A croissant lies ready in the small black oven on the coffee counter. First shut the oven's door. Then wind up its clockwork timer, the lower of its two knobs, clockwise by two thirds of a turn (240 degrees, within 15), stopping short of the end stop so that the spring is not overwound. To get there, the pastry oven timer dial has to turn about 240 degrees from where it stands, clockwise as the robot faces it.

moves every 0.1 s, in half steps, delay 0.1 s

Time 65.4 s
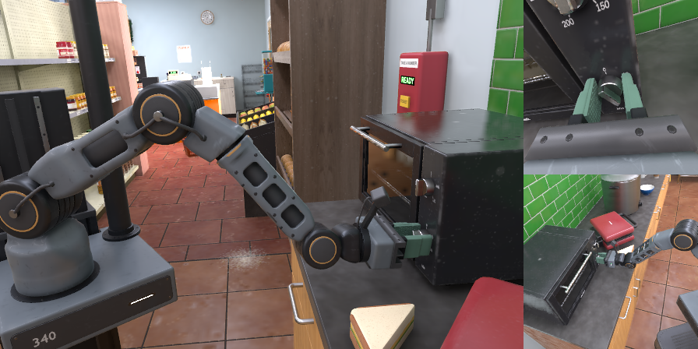C517 R569584414599505515514521403031e460522412

R502494499609510517500
R502494499608512518500
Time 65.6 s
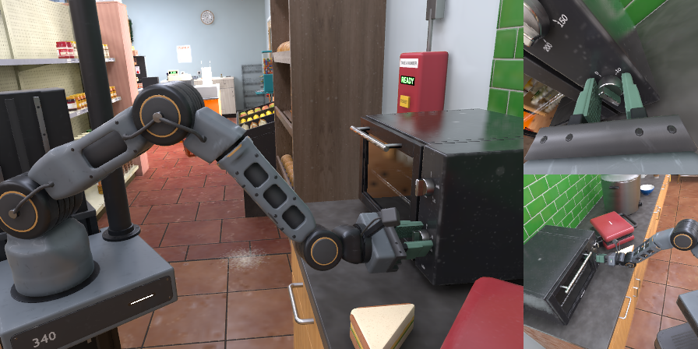C517 R569584414598504518512558420031e460522412

R502494499610514521500
R503494497606514522500
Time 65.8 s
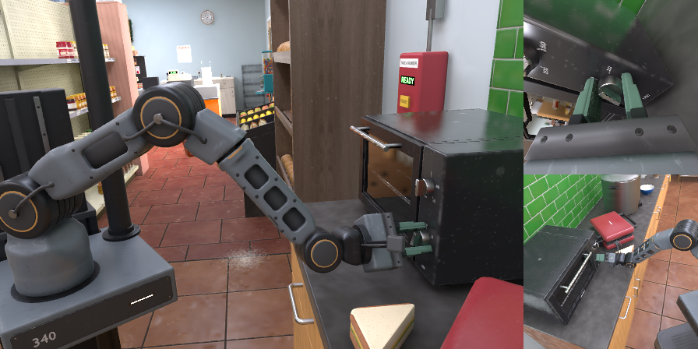C517 R569584414598502518507586449031e460523411

R503496497587510522500
R503496497565508519500
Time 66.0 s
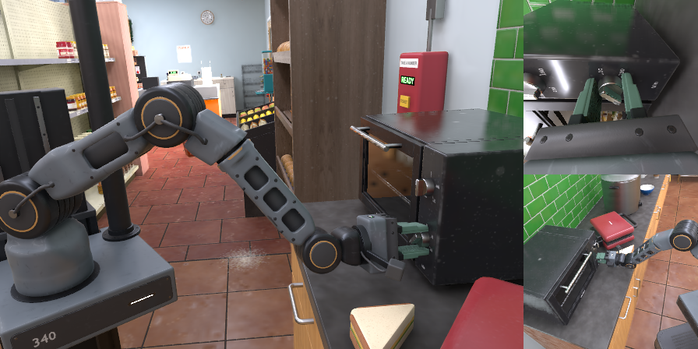C517 R569584414599501516502599485031e460523412

R503496497537504516500
R503496500513500513500
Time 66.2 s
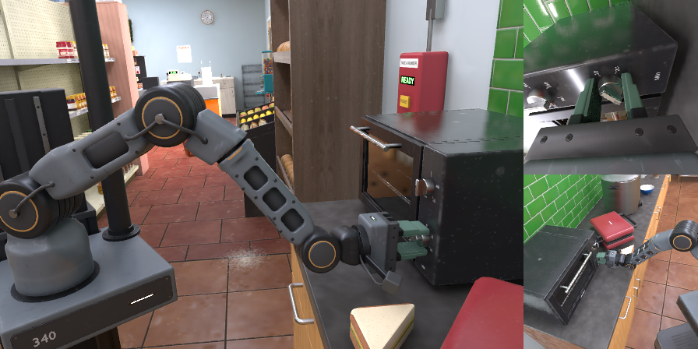C517 R569584414599501515499600505031e460523412

hold
hold
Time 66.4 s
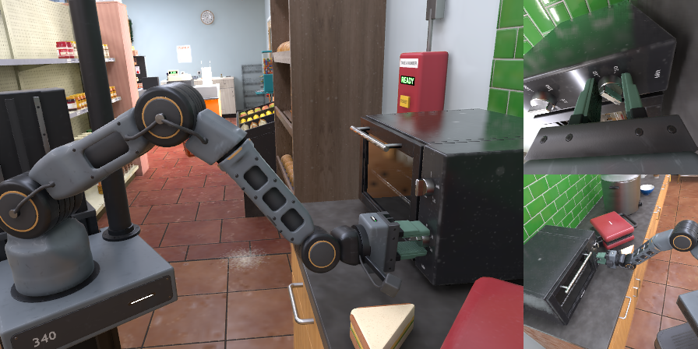C517 R569584414599501515498600508030e460523412

R504496499499500511512
hold
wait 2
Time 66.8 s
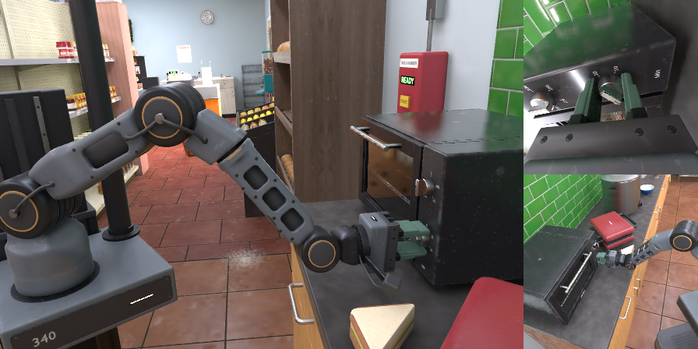C517 R569584414599501514498600508030e460523412

hold
hold
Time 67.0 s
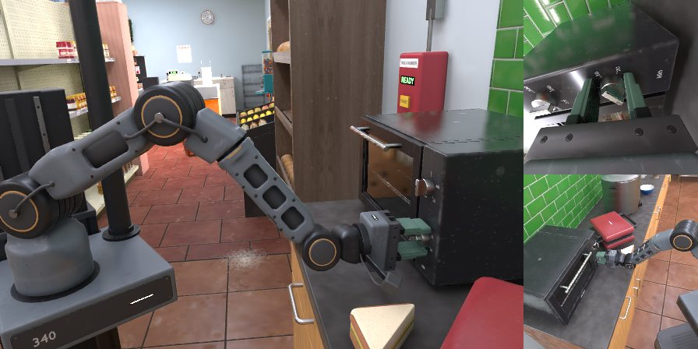C517 R569583414599502514497600508040e460522412

R486502499500500503540
R465498498500500503540
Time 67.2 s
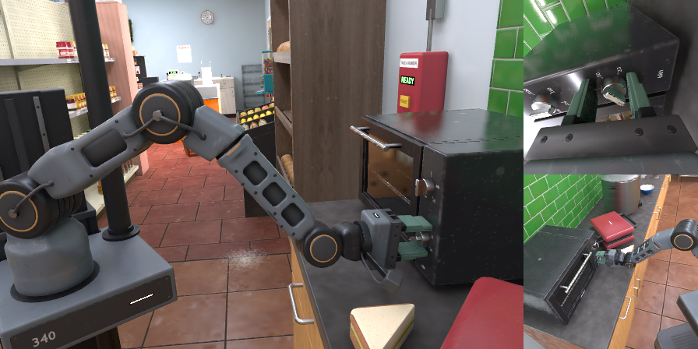C517 R569583414599504514495600508042e460522412

R441492497500500503540
R422488496500498500534
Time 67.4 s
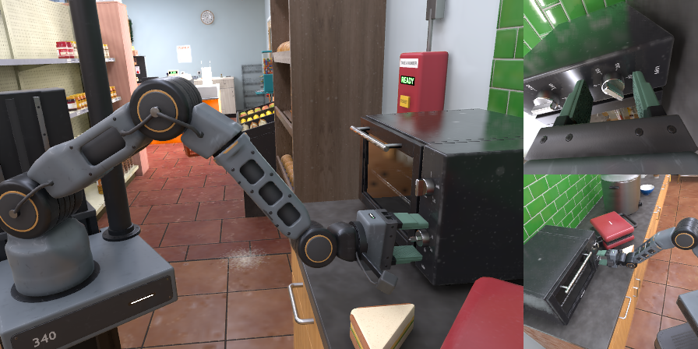C517 R566583414599505514494599508060e458519412

R422490496
R435492496500500500500
